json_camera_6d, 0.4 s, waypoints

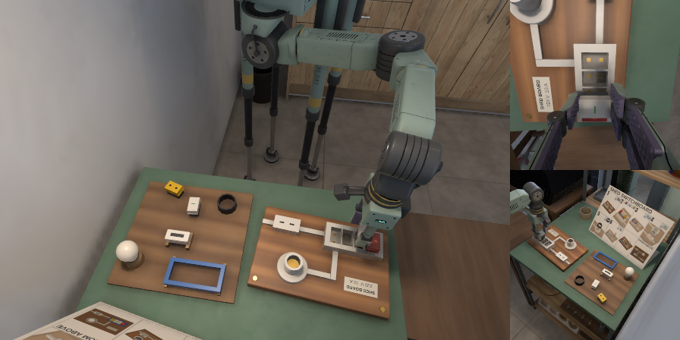R 229 128 646, 1 60 80, 24 -78 58, 39. Base. Camera 1476, -1 -60 -80
{"arm": {"position": [0.229, 0.128, 0.646], "rotation": [-0.971, -0.186, 0.147, 0.237, -0.781, 0.578], "gripper": 0.039}, "base": [0.000, 0.000, 0.000]}

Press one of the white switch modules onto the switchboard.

{"arm": {"position": [0.229, 0.136, 0.656], "rotation": [-0.972, -0.186, 0.146, 0.236, -0.781, 0.578], "gripper": 0.030}, "base": [0.000, 0.000, 0.000]}
